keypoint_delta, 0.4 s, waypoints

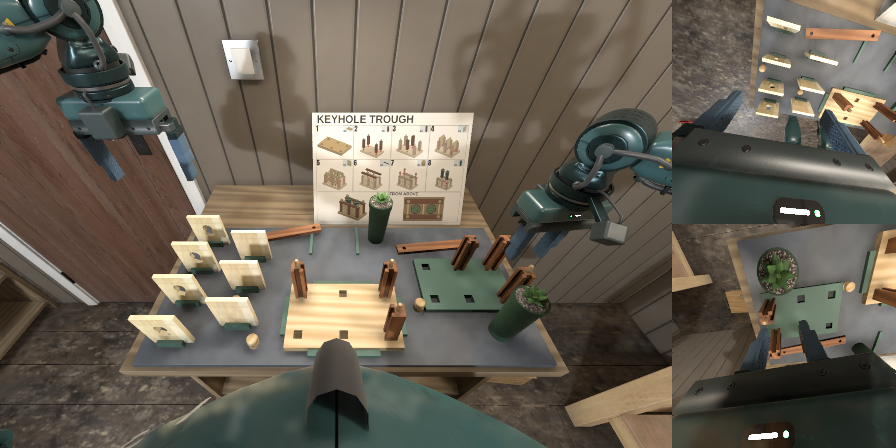R 334 367 301, -1 100 0, -100 -1 -10, 42. L -294 247 365, 0 100 -1, 100 0 0, 110. Base. Head 0 45. Camera 557, 0 71 71, 100 0 0

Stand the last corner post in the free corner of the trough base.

R530521498503498495502500506 L500499499500501502500500502 B500500500
